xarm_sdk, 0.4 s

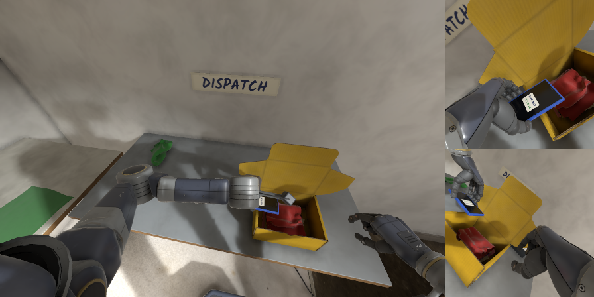R 368 -334 202, 44 17 -88, 82 33 47, 14, tips 14 27 124, 15 68 125, 6 43 74, -10 40 66, -21 39 60. L 437 -42 167, 0 -9 -100, -100 9 -1, 62, tips 15 -8 124, 21 -86 125, 4 -85 125, -12 -85 122, -28 -82 109. Base. Head 10 42. Camera 115 14 687, 73 13 -67, 17 -98 0
right.set_servo_cartesian([368.4, -334.0, 201.8, 152.0, -0.1, 111.7])
right.set_gripper_position(123)
right.move_thumb(14.5, 26.6, 123.9)
right.move_index(15.1, 67.7, 125.1)
right.move_middle(6.2, 43.1, 74.2)
right.move_ring(-9.6, 40.4, 65.8)
right.move_little(-21.0, 39.4, 59.6)
left.set_servo_cartesian([436.8, -41.9, 167.1, -179.3, -5.3, -95.2])
left.set_gripper_position(551)
left.move_thumb(15.2, -8.4, 124.5)
left.move_index(20.7, -85.9, 125.5)
left.move_middle(4.0, -85.4, 125.4)
left.move_ring(-12.3, -84.8, 121.8)
left.move_little(-28.0, -82.4, 109.3)
base.move(0.0, 0.0, 0.0)
head.move(10.0, 42.1)

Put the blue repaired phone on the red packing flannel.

right.set_servo_cartesian([368.4, -334.2, 201.9, 151.9, -0.1, 111.7])
right.set_gripper_position(121)
right.move_thumb(14.6, 26.5, 123.9)
right.move_index(15.0, 67.4, 125.0)
right.move_middle(6.6, 43.5, 73.8)
right.move_ring(-9.6, 40.4, 65.3)
right.move_little(-20.7, 39.4, 59.7)
left.set_servo_cartesian([441.8, -119.5, 160.0, -178.9, -5.4, -93.9])
left.set_gripper_position(419)
left.move_thumb(16.1, -36.4, 120.4)
left.move_index(20.6, -71.5, 124.5)
left.move_middle(3.7, -75.9, 124.3)
left.move_ring(-12.1, -81.5, 121.6)
base.move(-0.1, -0.2, 0.0)
